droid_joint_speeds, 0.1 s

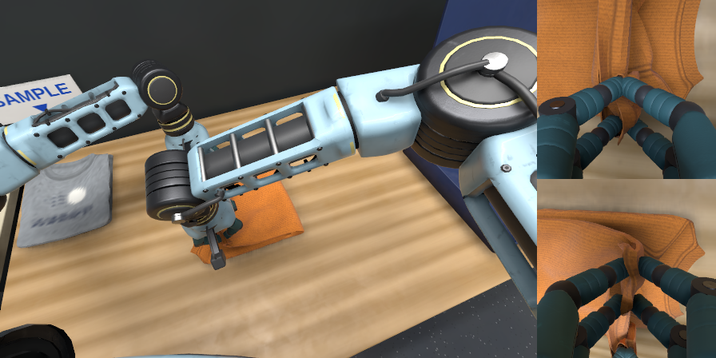R joints 104 -13 -109 95 -90 75 171, 339 121 884, 23 -7 -97, -43 89 -16, 1, tips 18 -2 130, 19 14 131, -19 9 132, -19 -6 133. L joints 63 50 -67 101 86 -90 -18, 460 180 884, -9 -22 -97, -43 89 -16, 0, tips 19 2 131, 19 -7 132, -19 -11 132, -19 5 132. Torso joints 668. Base. Head 6 54. Camera 126 9 1358, 58 6 -81, 10 -100 0

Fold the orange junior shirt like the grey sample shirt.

[-0.12, -0.25, -0.12, -0.21, -0.06, 0.03, 0.01, 1.00, 0.000, 0.000, 0.000, 0.000, 0.000, 0.000, 0.000, 0.000, 0.000, 0.000, 0.000, 0.000, -0.19, 0.19, 0.02, 0.10, -0.02, 0.27, -0.14, 1.00, 0.000, 0.000, 0.000, 0.000, 0.000, 0.000, 0.000, 0.000, 0.000, 0.000, 0.000, 0.000, -0.001, 0.000, 0.000, 0.00, 0.00, 0.00]
